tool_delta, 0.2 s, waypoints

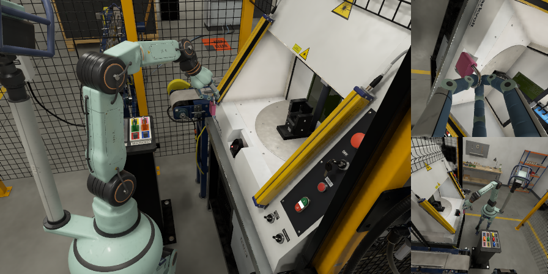R 50 614 1000, 53 84 12, 82 -54 18, 4, tips 0 -12 147, 8 5 146, -9 5 146. Base. Camera 929, 1 64 77, 100 -2 0

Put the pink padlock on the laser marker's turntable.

R477541523494499501499t500502499i500500500m500500500 B500500500
